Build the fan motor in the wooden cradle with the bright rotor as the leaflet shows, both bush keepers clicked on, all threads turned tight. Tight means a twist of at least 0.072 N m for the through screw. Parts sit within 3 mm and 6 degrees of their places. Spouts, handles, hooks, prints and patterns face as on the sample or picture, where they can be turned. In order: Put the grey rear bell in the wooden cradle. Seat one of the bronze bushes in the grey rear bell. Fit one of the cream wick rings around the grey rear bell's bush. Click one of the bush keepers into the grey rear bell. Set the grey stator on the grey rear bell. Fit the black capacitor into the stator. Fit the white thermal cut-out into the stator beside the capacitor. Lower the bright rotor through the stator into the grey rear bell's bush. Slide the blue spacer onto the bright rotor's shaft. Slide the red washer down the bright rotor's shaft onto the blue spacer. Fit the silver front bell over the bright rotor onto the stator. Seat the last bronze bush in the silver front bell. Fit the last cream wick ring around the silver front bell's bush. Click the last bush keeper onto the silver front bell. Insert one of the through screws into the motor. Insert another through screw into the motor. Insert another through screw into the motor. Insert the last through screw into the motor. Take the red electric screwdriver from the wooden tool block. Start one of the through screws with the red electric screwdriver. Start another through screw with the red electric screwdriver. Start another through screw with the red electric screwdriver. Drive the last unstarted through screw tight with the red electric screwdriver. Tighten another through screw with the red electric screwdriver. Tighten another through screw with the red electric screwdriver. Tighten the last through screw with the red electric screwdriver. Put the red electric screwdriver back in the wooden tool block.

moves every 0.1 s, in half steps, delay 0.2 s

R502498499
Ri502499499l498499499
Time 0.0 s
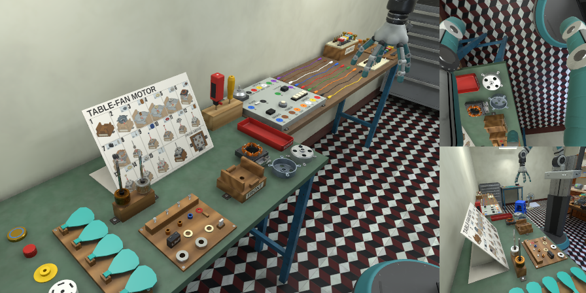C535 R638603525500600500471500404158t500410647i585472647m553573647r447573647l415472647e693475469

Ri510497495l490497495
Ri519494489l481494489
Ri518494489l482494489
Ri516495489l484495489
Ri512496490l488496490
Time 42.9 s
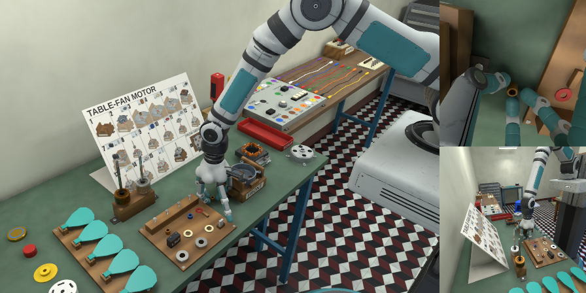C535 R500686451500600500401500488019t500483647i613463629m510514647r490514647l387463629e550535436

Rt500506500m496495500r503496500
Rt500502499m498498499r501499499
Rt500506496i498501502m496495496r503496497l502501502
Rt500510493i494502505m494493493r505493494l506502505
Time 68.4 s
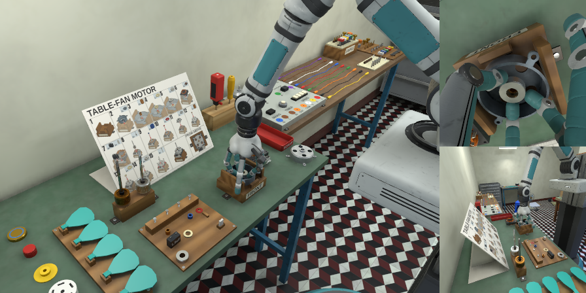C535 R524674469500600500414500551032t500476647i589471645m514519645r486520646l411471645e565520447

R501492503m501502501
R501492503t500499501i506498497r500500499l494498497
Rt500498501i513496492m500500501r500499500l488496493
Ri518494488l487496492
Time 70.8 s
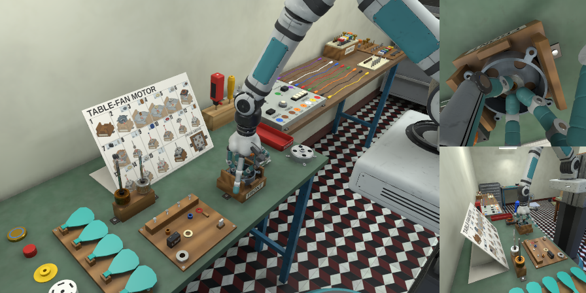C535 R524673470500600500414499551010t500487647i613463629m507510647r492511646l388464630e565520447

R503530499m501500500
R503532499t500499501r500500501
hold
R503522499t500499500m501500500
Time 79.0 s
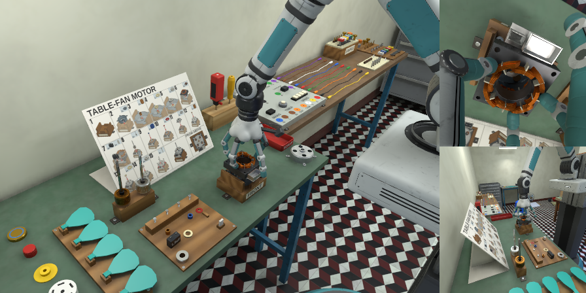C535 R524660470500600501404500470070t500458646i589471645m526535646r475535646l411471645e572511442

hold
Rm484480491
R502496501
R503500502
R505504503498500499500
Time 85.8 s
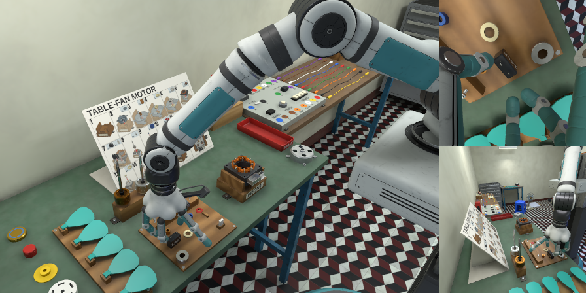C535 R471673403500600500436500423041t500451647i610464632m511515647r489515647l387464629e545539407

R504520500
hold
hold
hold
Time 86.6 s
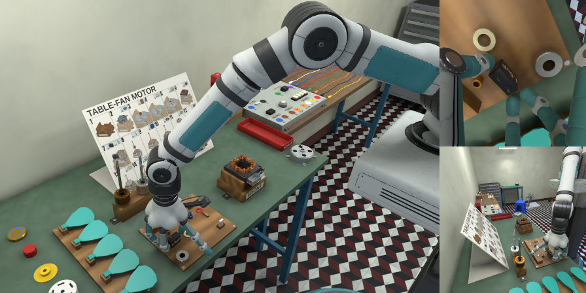C535 R472681403500600500435500424035t500456647i610464631m509513647r491513647l387464629e543544407

Rt500503500m496494499r504494499
Rt500505499m496494499r504494499
Rt500507498m494493497r505494498
Rt500509497m492491494r507492496
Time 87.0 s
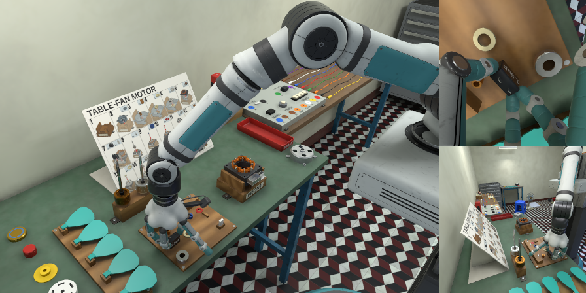C535 R472680403500600500435500424026t500459647i611464631m507509648r493509648l387464629e543544407

Rt500511496m491490493r508491494
Rt500513495m492492494r509491493
hold
hold
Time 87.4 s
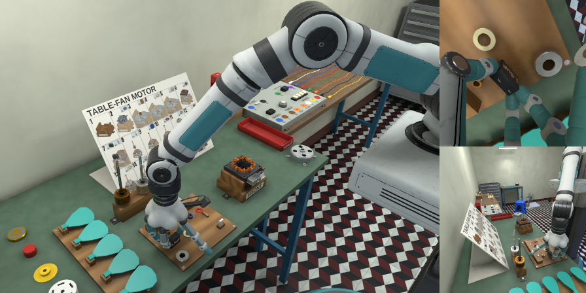C535 R472680403500600500435500424024t500459647i611464631m506508649r494508649l387464629e543544407

R513484510
R525468520
R545460538
R563464554500502500500
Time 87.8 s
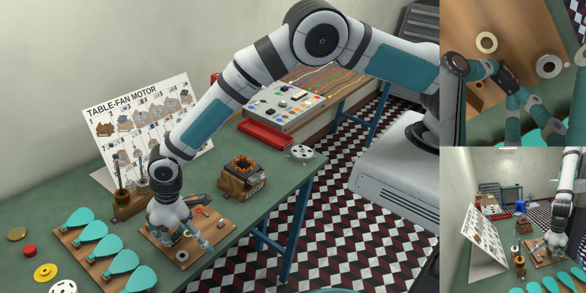C535 R473679405500600500435500424024t500460646i611464631m506508649r494508649l387464629e543543407

R573468565
R575468566500502500500
R575468566500502500500
R576470564501504498500
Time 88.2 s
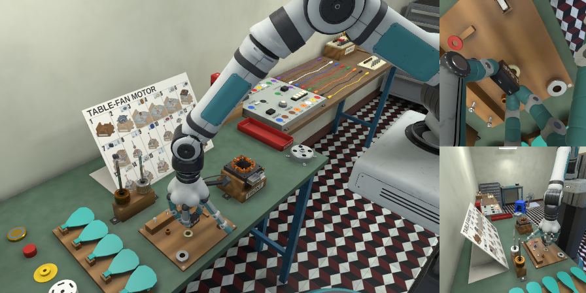C535 R486672416500600500435500424024t500460646i611464631m506508649r494508649l387464629e549530413

R576470564
R575470566500502500500
R577470567500502500500
R577470567
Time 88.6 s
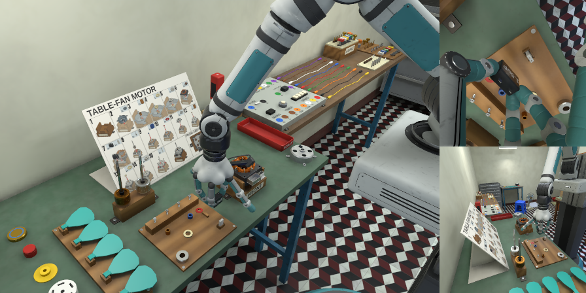C535 R502665430500600500433500426024t500460646i611464631m506508649r494508649l387464629e557519421

R575470566501502498500
R575472566501504498500
R574476563
R568486557500502500500
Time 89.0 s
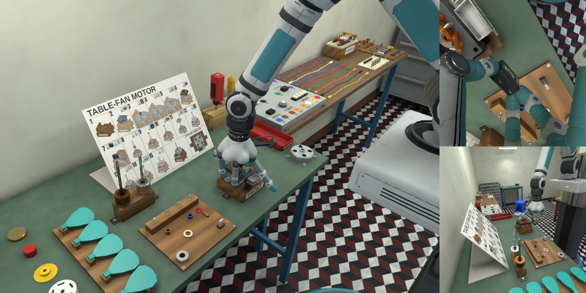C535 R518659445500600500432500427024t500460646i611464631m506508649r494508649l387464629e567510429

R545508538
R519526518
R507522504
hold
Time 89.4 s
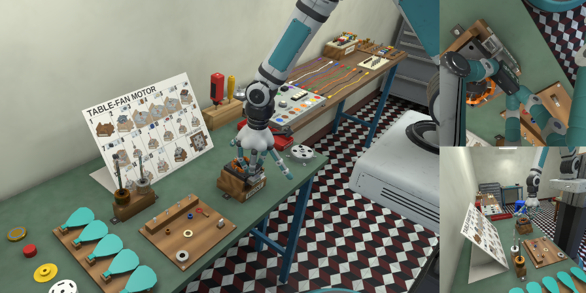C535 R529659455499600500431499428024t500460646i611464631m506508649r494508649l387464629e574506435

hold
hold
R501500503496502491500
R498502503492502481500
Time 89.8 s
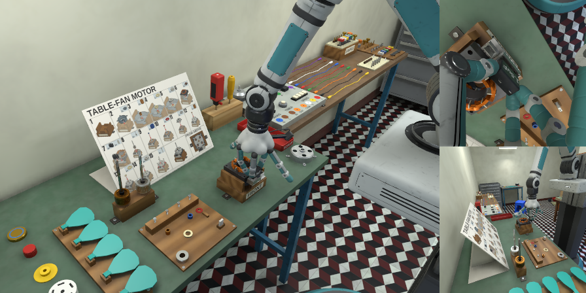C535 R530661455500600500431500428024t500460646i611464631m506508649r494508649l387464629e572508436

R495502504490502478500
R498502503489500479500
R501502503494500487500
R502504501498500496500
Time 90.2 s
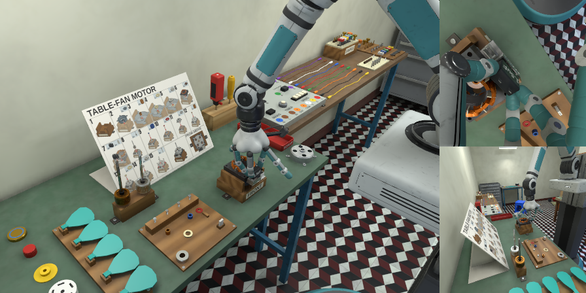C535 R529662456513599494430505428024t500460646i611464631m506508649r494508649l387464629e569511437

R501504498
R498502499
R497498501
R499498502
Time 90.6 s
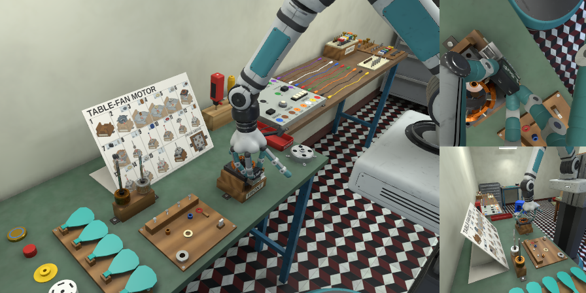C535 R529663456516598492431506428024t500460646i611464631m506508649r494508649l387464629e567514439

R503500499504500509500
R508502498506500517500
R512500496507500523500
R511502497508500521500
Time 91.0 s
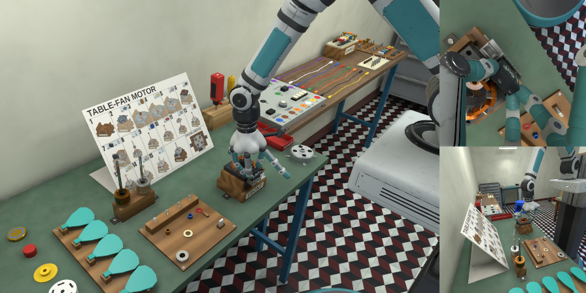C535 R528663456512599494430504428024t500460646i611464631m506508649r494508649l387464629e567513438

R507500500504500512500
R504500500501500505500
hold
hold
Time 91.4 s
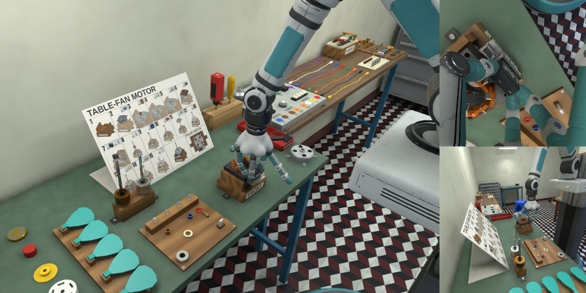C535 R529663455500600498430499428024t500460646i611464631m506508649r494508649l387464629e571510437

R503506499
R503512499
R503514499
R503514499t500502501i502500499m498499498r501498498
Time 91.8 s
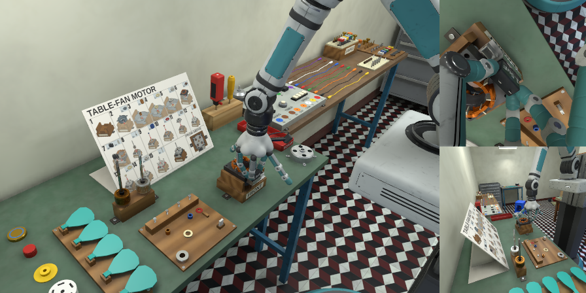C535 R529664455500600498430499428024t500460646i611464631m506508649r494508649l387464629e571510438

R503512499m499500498r500499498
Rt500504501
Rt500507500i501499499m497498498r499498498
Rt500510498r499497498
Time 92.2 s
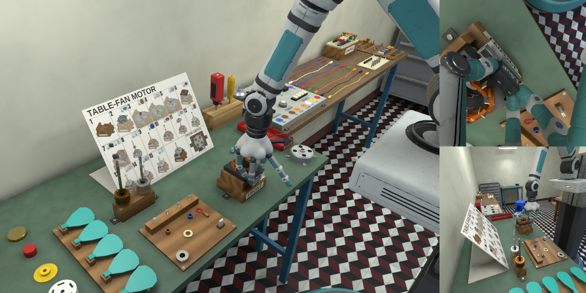C535 R529666455500600498430499428025t500458648i612464630m508508648r495508647l387464629e569511438

Rt500512497r499495499
Rt500514494r499493499
R502498501t500514493r500491499
Rt500513493r499490498
Rt500513493r499489498
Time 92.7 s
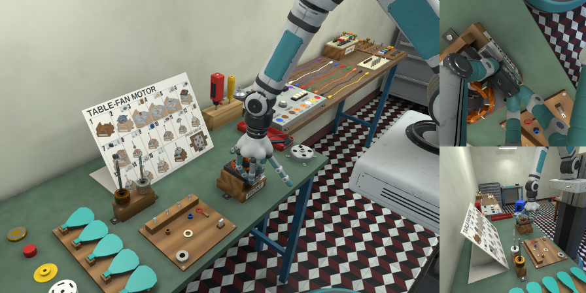C535 R530666455500600498430499428025t500460648i613463629m508509648r495508647l387464629e569511438

Rt500514493m497497498r499487495
Rt500515494r500486493
Rt500506499r498496498
R503498499t500503500r499498500
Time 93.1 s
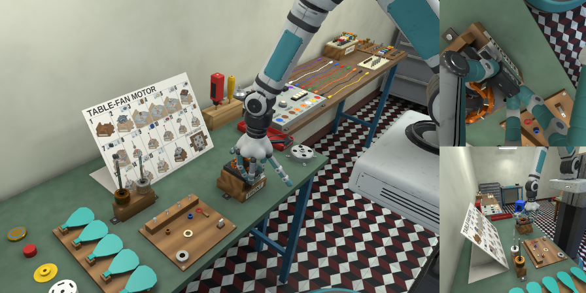C535 R529666455500600498430498428025t500461645i613463629m508510649r495508649l387464629e569511438

hold
R503498499
Rt500505499
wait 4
R504500500
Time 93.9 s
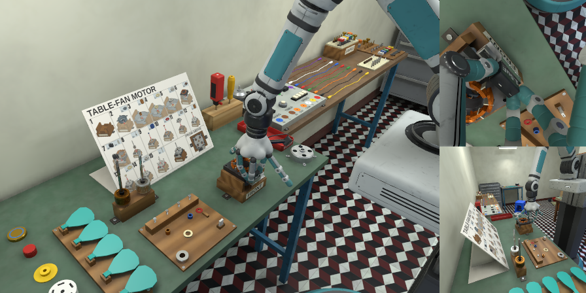C535 R529666455500600498430498428026t500460646i613463629m507510649r494509649l387464629e569511438

hold
R504500500
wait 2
Rt500495500m501502500r498501500
Rr497501500
hold
Rt500495500m501502500
Rt500498500m501502500
Rm501502500
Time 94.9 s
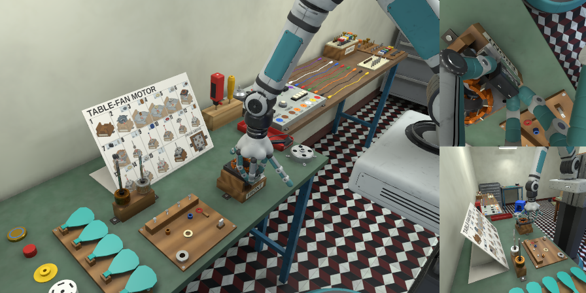C535 R530666455500600498430498428031t500456646i613463629m508512649r493511649l387464629e569511438

Rm501501500
Rm500500499
Rm500499499r497500500
Rm499499499
Rm499499499r497501500
Rm499499499
R502496501
R502484501
R500474500
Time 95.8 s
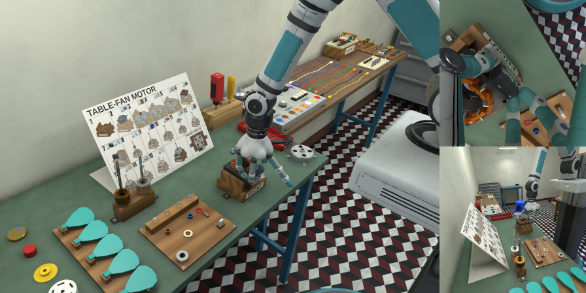C535 R530666455500600498430498428033t500454646i613463629m509512647r493511648l387464629e569511438

R495472492502500501500
R489480484
R483494478503500499500
R478504478503500499500
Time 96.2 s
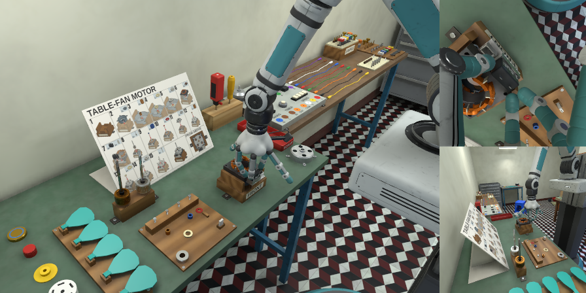C535 R529662455499600498430499428034t500454646i613463629m508512647r491511649l387464629e572509437

R484510484
R495512492t500499501
R502514497t500500501
R503512499t500503501
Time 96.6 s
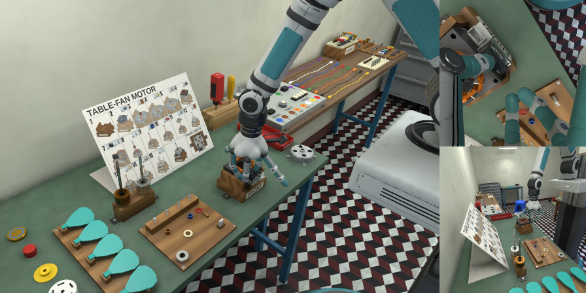C535 R525662451500600500430500428035t500453646i613463629m508512647r491511649l387464629e569509433

R503500499499500502500t500505500
R504490500t500507500
R506490501t500507499
Rt500500499
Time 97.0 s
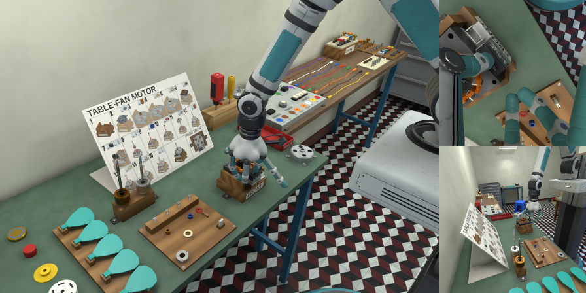C535 R525663451501600501430502428035t500453647i613463629m508512647r491511649l387464629e568510433

Rt500496500
hold
R501498498
R499500495
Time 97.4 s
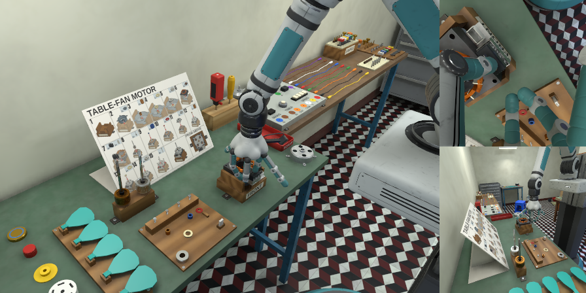C535 R525662451500600500430500428033t500456646i613463629m508512647r491511649l387464629e570509433

R495502492t500499500
R497506493
R498508496
R499508497
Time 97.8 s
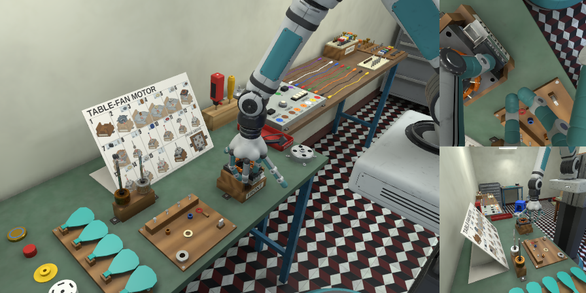C535 R524662450500600500430500428034t500454647i613463629m508512647r491511649l387464629e569510433

R501508498t500501500
R502498501t500502500
R503488502t500503501
R505488503t500502501
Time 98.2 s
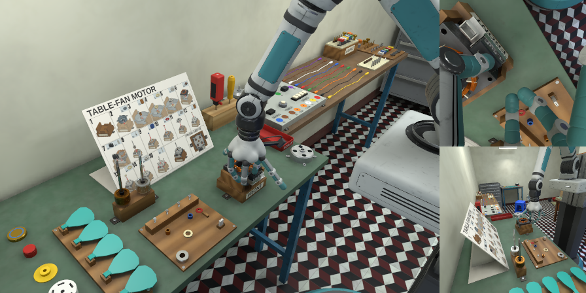C535 R524663449501600501430501428035t500453646i613463629m508512647r491511649l387464629e568510433

Rt500499500
hold
hold
R494494487500504500500t500503500m501501500r500502498
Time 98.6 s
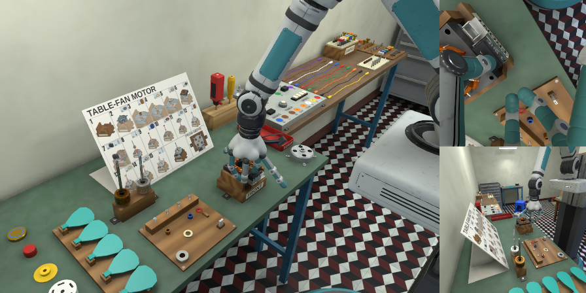C535 R524662449500600500430500428033t500455647i613463629m508512647r491511649l387464629e569509433

R485492475500512500500t500507500
R482494471500532500500t500510500
R483500474500552500500t500511500
R483504474500562500500t500511500
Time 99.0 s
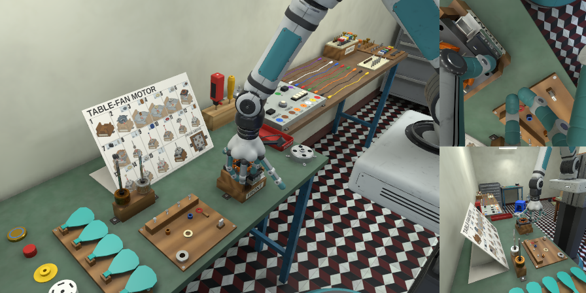C535 R522661447500600500427500431033t500457647i613463629m509512647r491512647l387464629e569509431

R482506471499564502500t500511500
R478506466499564502500t500511500
R478506463500564500500t500511500
R478506463500564500500t500509500r500499500
